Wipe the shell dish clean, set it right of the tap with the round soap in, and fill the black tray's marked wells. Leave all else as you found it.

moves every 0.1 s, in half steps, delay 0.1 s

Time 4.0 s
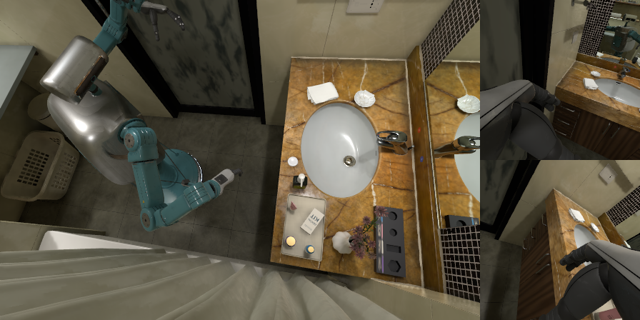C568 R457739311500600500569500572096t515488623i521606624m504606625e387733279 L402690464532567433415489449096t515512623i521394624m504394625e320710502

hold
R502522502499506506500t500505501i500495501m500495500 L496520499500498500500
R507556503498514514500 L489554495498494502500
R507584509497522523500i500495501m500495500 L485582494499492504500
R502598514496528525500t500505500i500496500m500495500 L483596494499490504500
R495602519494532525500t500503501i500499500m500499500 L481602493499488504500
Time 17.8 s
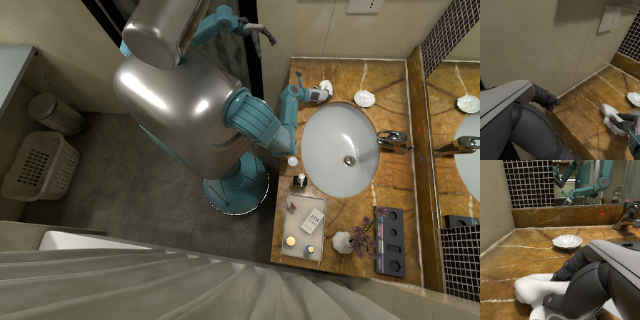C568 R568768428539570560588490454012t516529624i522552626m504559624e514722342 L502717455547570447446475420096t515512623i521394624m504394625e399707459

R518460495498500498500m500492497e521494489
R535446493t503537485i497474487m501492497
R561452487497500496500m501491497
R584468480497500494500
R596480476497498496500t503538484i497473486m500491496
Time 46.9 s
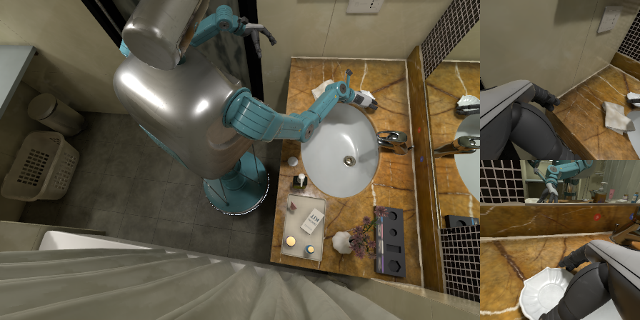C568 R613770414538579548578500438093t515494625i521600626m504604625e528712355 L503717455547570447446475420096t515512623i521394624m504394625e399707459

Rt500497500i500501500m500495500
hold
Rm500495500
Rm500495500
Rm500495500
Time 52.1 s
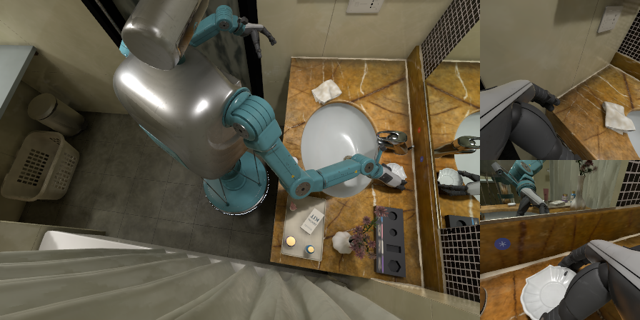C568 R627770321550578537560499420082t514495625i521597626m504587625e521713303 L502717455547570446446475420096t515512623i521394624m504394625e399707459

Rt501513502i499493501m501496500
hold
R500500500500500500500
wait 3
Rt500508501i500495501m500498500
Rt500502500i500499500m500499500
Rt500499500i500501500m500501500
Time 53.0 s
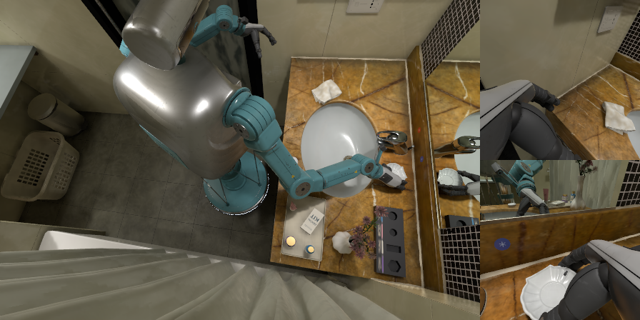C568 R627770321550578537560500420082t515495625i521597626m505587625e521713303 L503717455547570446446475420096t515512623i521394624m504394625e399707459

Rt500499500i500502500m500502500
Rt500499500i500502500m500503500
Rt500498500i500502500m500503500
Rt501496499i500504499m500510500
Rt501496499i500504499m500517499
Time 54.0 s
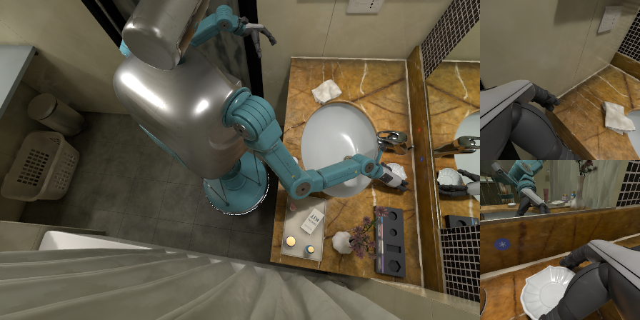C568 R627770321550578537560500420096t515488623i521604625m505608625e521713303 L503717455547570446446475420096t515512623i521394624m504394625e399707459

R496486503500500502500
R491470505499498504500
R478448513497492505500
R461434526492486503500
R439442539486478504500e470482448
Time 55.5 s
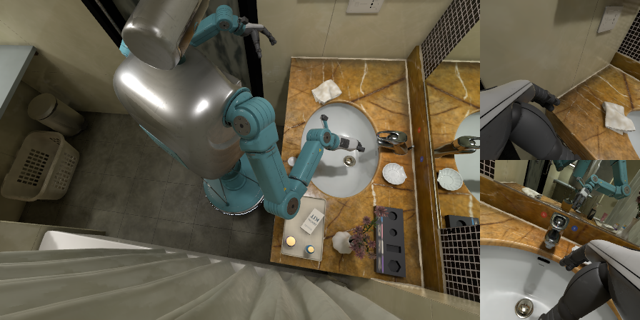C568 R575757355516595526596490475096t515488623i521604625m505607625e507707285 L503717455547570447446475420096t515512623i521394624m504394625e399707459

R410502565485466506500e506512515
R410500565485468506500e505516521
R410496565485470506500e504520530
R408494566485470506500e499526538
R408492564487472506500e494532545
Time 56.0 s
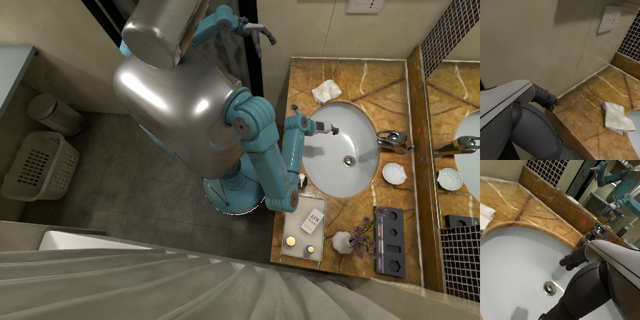C568 R550756372506599514600494505096t515488623i521604625m505607625e508712292 L503717455547570447446475420096t515512623i521394624m504394625e399707458

R408490564487472506500e492534554
R412488561487474506500e488534558
R425488553488480504500e488528556
R443490541492486503500e488522544
R469496521496492503500
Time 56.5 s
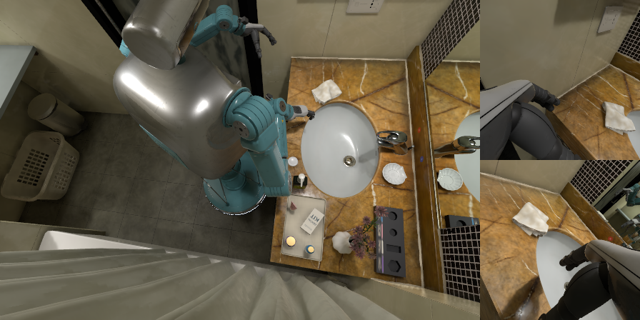C568 R529753387501600504597498525096t515488623i521604625m505607625e505720306 L503717455547570447446475420096t515512623i521394624m504394625e399707459

R491500505
hold
hold
B498499498
B490493491
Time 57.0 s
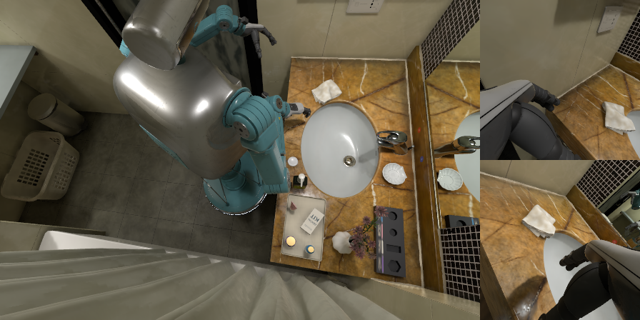C568 R528753387500600504596499526096t515488623i521604625m505607625e504720306 L503717455547570446446475420096t515512623i521394624m504394625e399707458

B478484480
B466476469
B459472463
B459472463
B464476468
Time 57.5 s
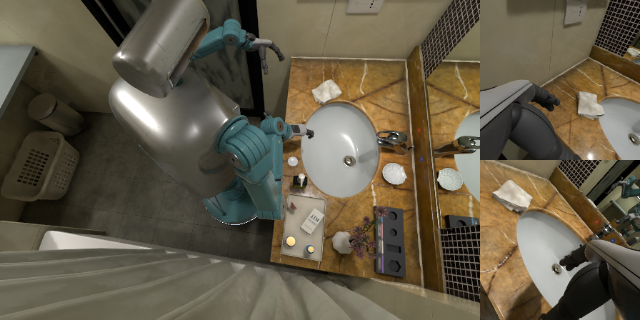C568 R528753354500600504599499515096t515488623i521604625m505607625e495720277 L510717424541570441437475426096t515512623i521394624m504394625e408707440

B475483477
B488492489
hold
hold
hold
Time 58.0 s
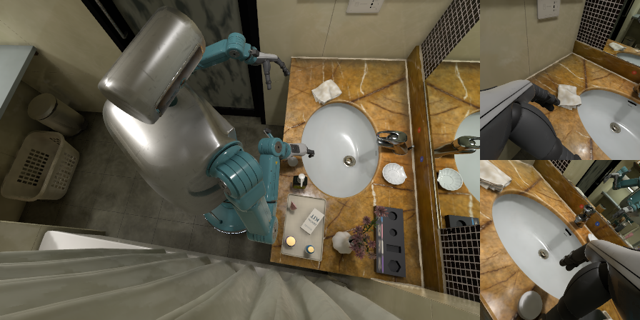C568 R527753343500600504599499511096t515488623i521604625m505607625e491720266 L512717414538570440434475429096t515512623i521394624m504394625e410707433

hold
hold
hold
R498514500t500503501i500498501m500498500
R496528499t500509502i500493501m500492500
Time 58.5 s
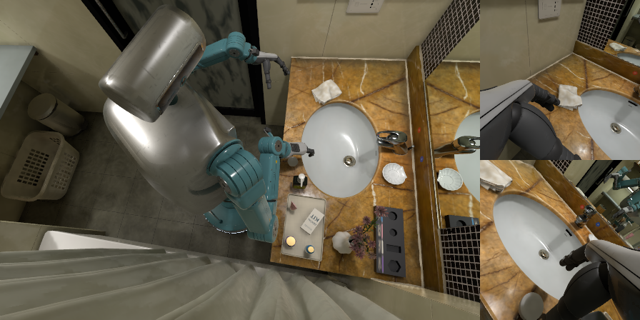C568 R527754343500600504599499511096t515488623i521604625m505607625e491720266 L512717414538570440434475429096t515512623i521394624m504394625e410707433

R496536499t500513501i500489500m500488500
R496538501t500512500i500489500m500488500
R498536500500500498500t500510500i500490500m500488500
R498530500t500510500i500496500m500488500
R498528500t500506500i500496500m500495500
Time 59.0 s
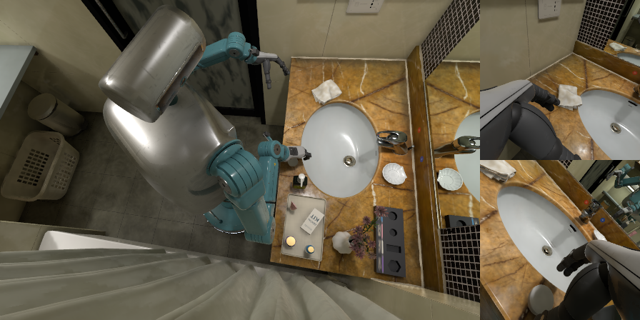C568 R526764342501600503599498511068t515506625i521588626m505588625e488720265 L512717413538570440434475429096t515512623i521394624m504394625e410707433

R498530500i500497500m499495500
R500526500t500502500i500496500
R500518500t499500500i500500499m500499500
R500516500t500505500i500497500m500498500
R498518500t500499500i501500500m500499500
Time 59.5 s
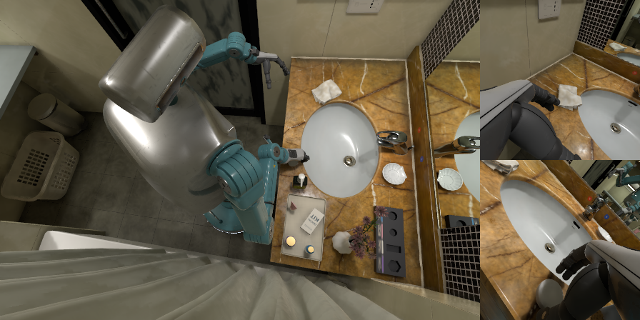C568 R526770342501600504599498511060t515510625i521585625m504584625e487720265 L512717413538570440434475429096t515512623i521394624m504394625e410707433

R498512500t500505499i500496500m500497499
R500504500t500499500i500499500m500500499e506500501
Rm500501500e508500501
Ri500501500
Rt500503500i500497500m500497501
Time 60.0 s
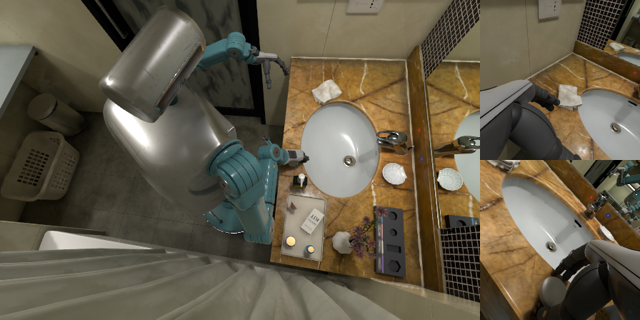C568 R526771342501600504599498511057t515511625i521583625m504584625e488720265 L512717413538570440434475429096t515512623i521394624m504394625e410707433

R500500500500502500500t500505500i500495500m500495500
R502502500i500495500m500495500
Rt500504500i500495500m500495500
Rt500504500i500495500m500495500
Ri500495500m500495500
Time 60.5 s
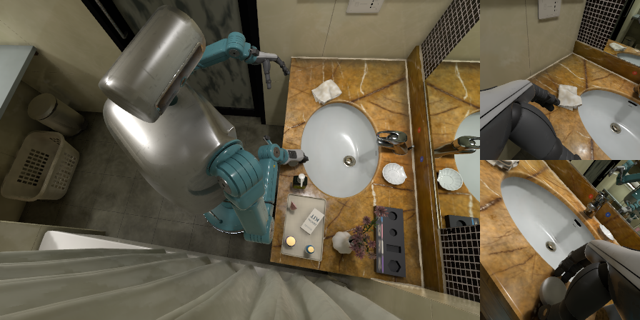C568 R526771342501600504599499510047t515514625i521576625m504576625e488720265 L512717413538570440434475429096t515512623i521394624m504394625e410707433

Rt500505500i500495500m500495500
Ri500495500m500495500
Rt500500499i500498500m500495500
Rt500506499i500498499m500499499
R500502500t501511499i500495499m500499499
Rt501516498i500493499m500498499
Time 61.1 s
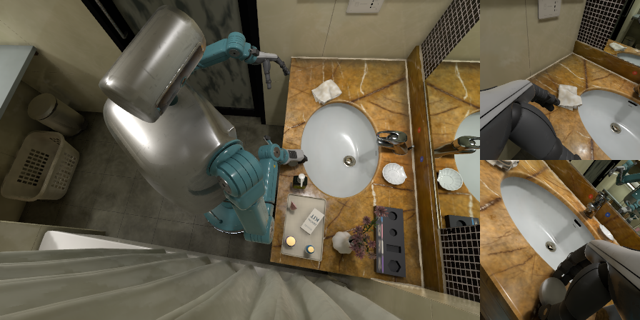C568 R526771343501600504599499510042t515515624i521571625m504572625e488720266 L512717413538570440434475429096t515512623i521394624m504394625e410707433

Rm500497499
Rt501515498i499491498m500495499
Rm500494499
R500498500
R504488499
R512472496500502500500
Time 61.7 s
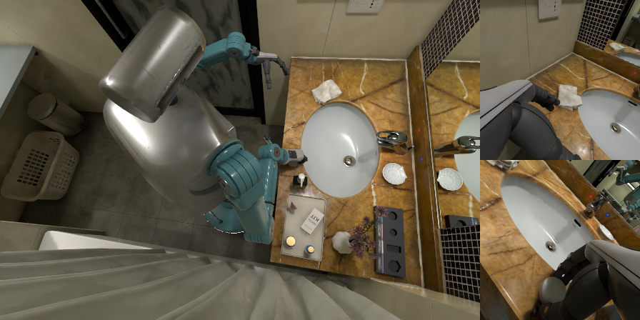C568 R526770342501600503599499510040t515517624i521571625m504572625e488720265 L512717413538570440434475429096t515512623i521394624m504394625e410707433

R533462491
R557460486498504500500
R580468478498506498500
R593478474498506498500e551484493
R599488472498506498500e555482492
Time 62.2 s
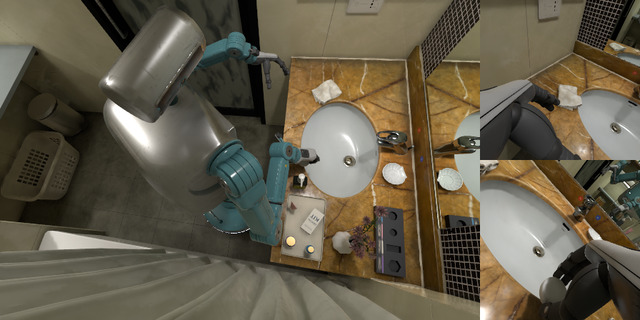C568 R542762338502600502600498506040t515517625i521571625m504572625e497718264 L512717413538570440434475429096t515512623i521394624m504394625e410707433

R601494471498506498500e552482495
R601498473498506498500e548484499
R603498473500508498500
R603498475500508498500
R602496477500506500500t500515497i500491498
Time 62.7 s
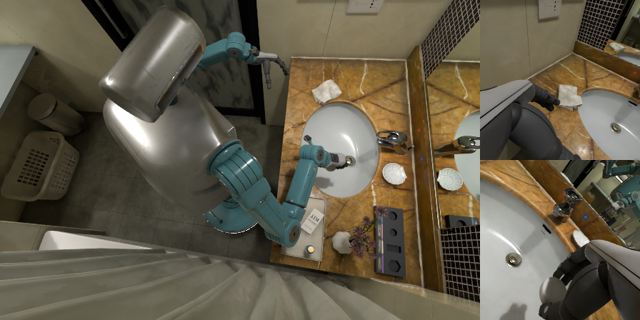C568 R569761330503600501600497500040t515517625i521571625m504572625e509714265 L512717413538570440434475429096t515512623i521394624m504394625e410707433

R602496479500506500500
R604494479500506498500
R602492481500506498500
R603492483502508500500
R603492485502508500500
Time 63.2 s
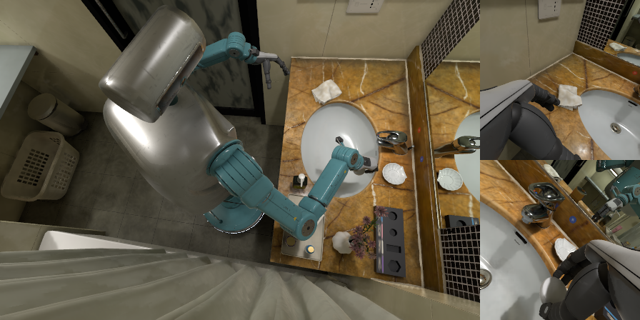C568 R597760325502600501600498494040t515517624i521571625m504572626e522710271 L512717413538570440434475429096t515512623i521394624m504394625e410707433

R605492487502508500500
R604494489502508500500
R600500490502508500500
R582512492502508500500
R558522496502506498500
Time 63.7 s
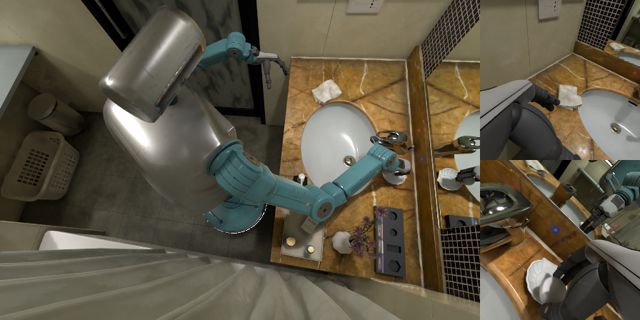C568 R623760322501600503599500486040t515517624i521571625m504572626e536702286 L512717413538570440434475429096t515512623i521394624m504394625e410707433

R528518498500504498500
R508508499500502498500
hold
hold
hold
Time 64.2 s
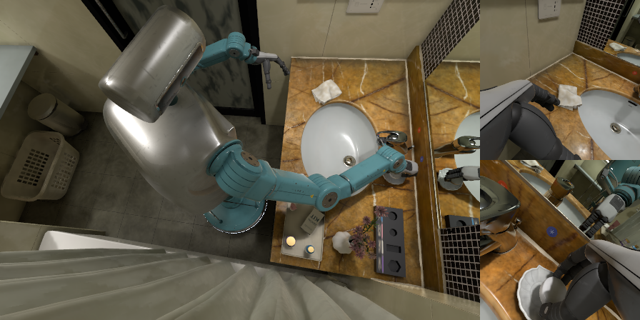C568 R627762322502600503599499484040t515517624i521571625m504572626e538700291 L512717413538570440434475429096t515512623i521394624m504394625e410707433

hold
R498500502
hold
R500500502
hold
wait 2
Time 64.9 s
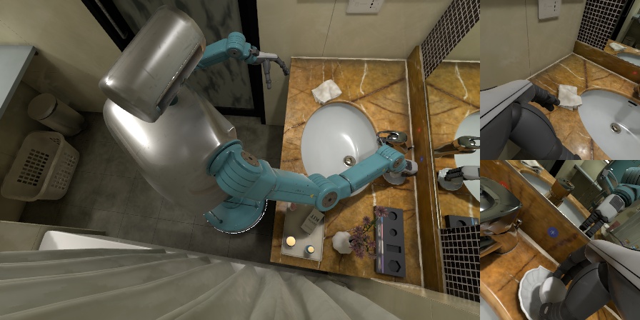C568 R626762322502600503599499484040t515517624i521571625m504572626e537700291 L512717413538570440434475429096t515512623i521394624m504394625e410707433

R505502505500500498500
R509506509499500496500
R507518507
R502530502
R500530500
R500522500
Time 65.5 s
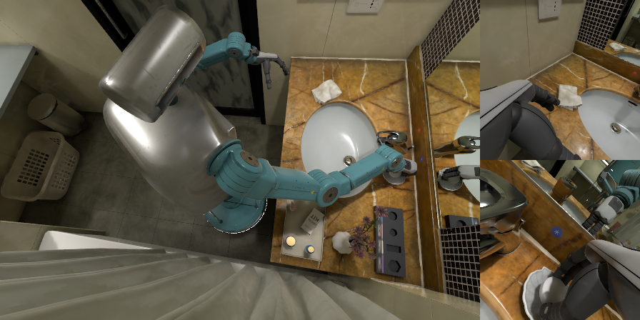C568 R628767323503600503599497484040t515517624i521571625m504572626e538699295 L512717413538570440434475429096t515512623i521394624m504394625e410707433

R498512500
hold
hold
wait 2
R500500500t500510499i500493499m501495499
Rt500504500i500498500m500498500
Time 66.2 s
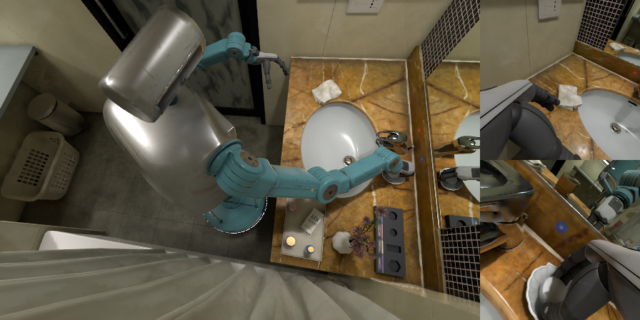C568 R628769323504600503599497484039t515517624i521571625m504572626e538699296 L512717413538570440434475429096t515512623i521394624m504394625e410707433

Rt500499500i500501500m500501500
R500500500t500499500i500501500m500501500
R500500500t500498500i500502500m500502500
R500498500t500497500i500502500m500502500
R498484500t500494500i500507500m500507500
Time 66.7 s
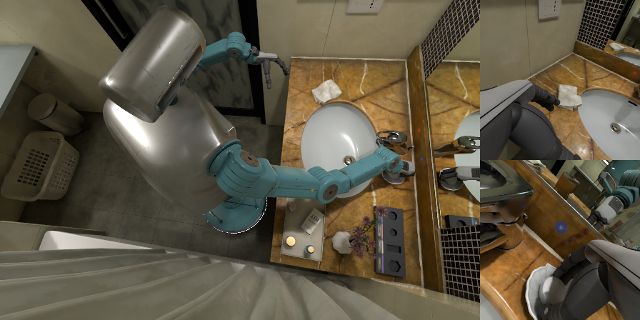C568 R628768323504600503599497484043t515516624i522574626m504574626e538699296 L512717413538570440434475429096t515512623i521394624m504394625e410707433

R494468503500498500500t500488500i500512500m500512500
R485448506504496501500t500492500m500510499
R469434512508492503500t500497500e487508439
R443434522513488506500
R422444531515482508500
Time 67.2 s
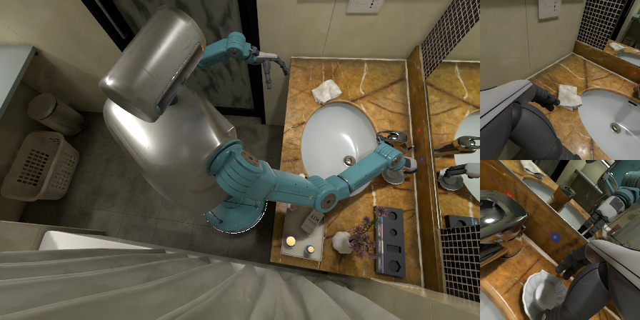C568 R623756326503600507599498488064t515506624i522585626m504586625e535702284 L512717413538570440434475429096t515512623i521394624m504394625e410707433

R409462539520480509500
R405476542522478509500
R403486542522478509500
R401490543522478509500
R401492545522480509500
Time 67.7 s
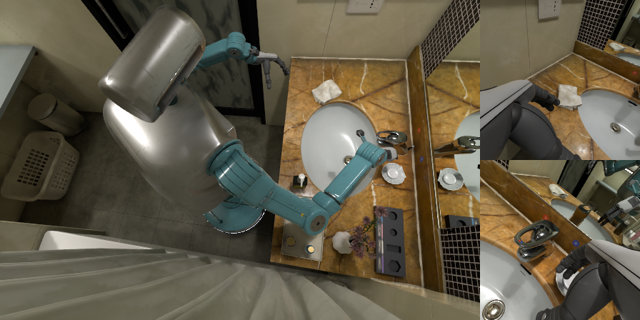C568 R598748337493597524600505507064t515507624i522586626m504586625e524707270 L512717413538570440434475429096t515512623i521394624m504394625e410707433

R402494547520480509500e468512472
R404494548520480509500
R404492548518482510500
R406490548517484508500
R406490550515484508500
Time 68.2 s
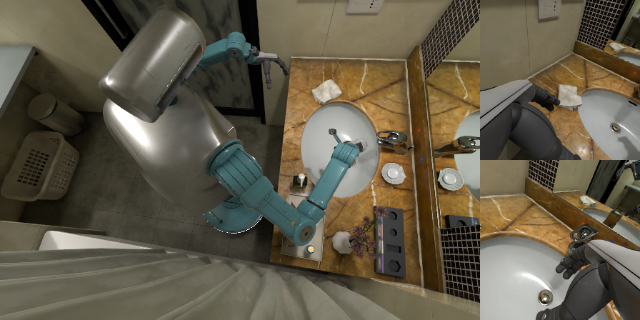C568 R572746350481591538596509525064t515507624i522586626m504586625e515711265 L512717413538570440434475429096t515512623i521394624m504394625e410707433

R406492552515484506500
R404490552513484506500
R406488552513486506500
R406486552513486506500
R406484550513486506500
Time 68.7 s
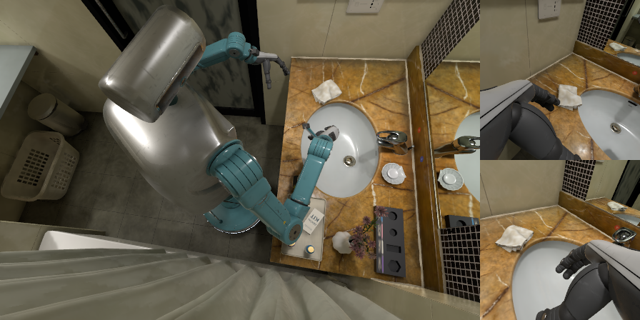C568 R547742364471584546591510539064t515507624i522586626m504586625e506717268 L512717413538570440434475429096t515512623i521394624m504394625e410707433

R408482550515486506500
R408480550515486506500
R406480550513486506500
R408478548513486506500
R410476547513486504500
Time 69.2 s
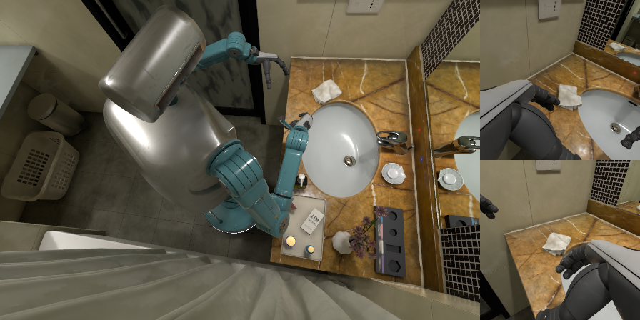C568 R521737377461577551585509552064t515507624i522586626m504586625e496722274 L512717413538570440434475429096t515512623i521394624m504394625e410707433

R421478540513488504500
R438484531511490505500
R464492517
hold
hold
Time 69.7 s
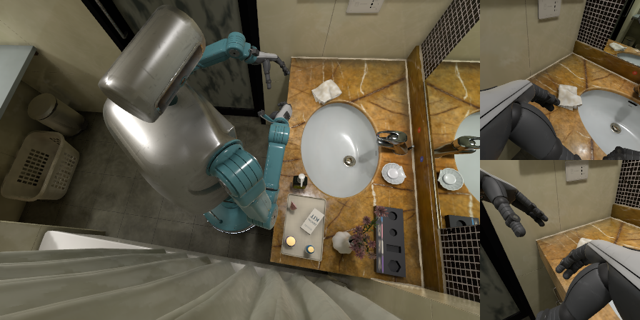C568 R505733386455571554580506559064t515507624i522586626m504586625e491724279 L512717413538570440434475429096t515512623i521394624m504394625e410707433

R502500500
hold
hold
B500500499
B500501495
B500502489
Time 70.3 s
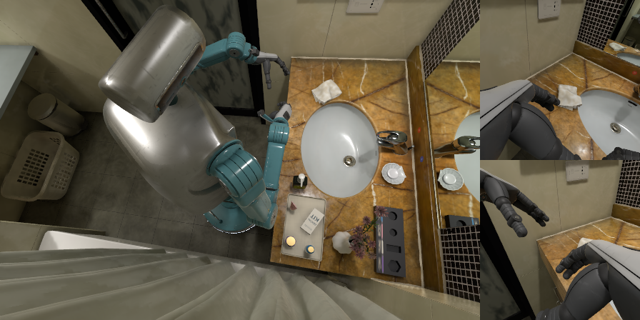C568 R506733385455571554581507559064t515507624i522586626m504586625e490724278 L513717413538570439433475430096t515512623i521394624m504394625e411707434

B500502483
B500503478
B500504473
B500504467
B499505462
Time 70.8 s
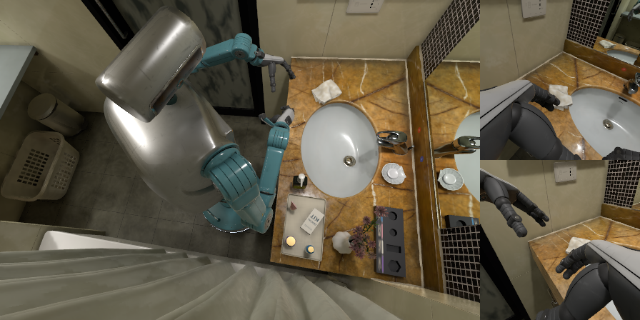C568 R509733380460571558586507551064t515507624i522586626m504586625e484724275 L519717407532570436427475436096t515512623i521394624m504394625e419707436

B499505457
B500506452
B500507448
B499507444
B499508440
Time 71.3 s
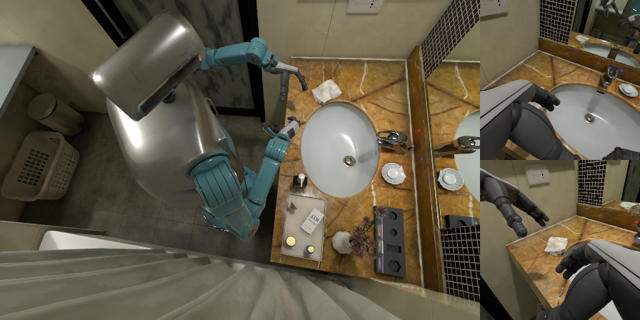C568 R514733367472571565594507534064t515507624i522586626m504586625e470724268 L529717391519570431416475451096t515512623i521394624m504394625e437707440

B499508435
B500509432
B500509429
B499510426
B499510423
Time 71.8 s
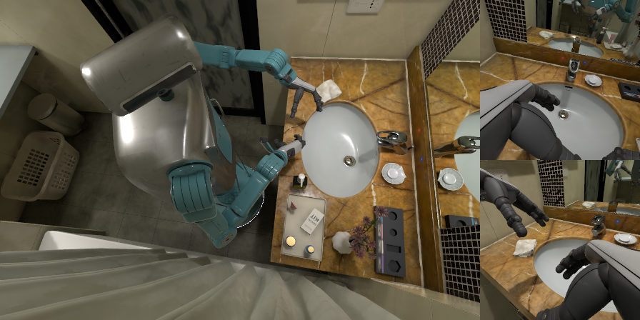C568 R517733347490571570599507508064t515507624i522586626m504586625e448724264 L538717367500570429406475475096t515512623i521394624m504394625e462707438

B500510422
B500510420
B499510418
B499511417
B500511417
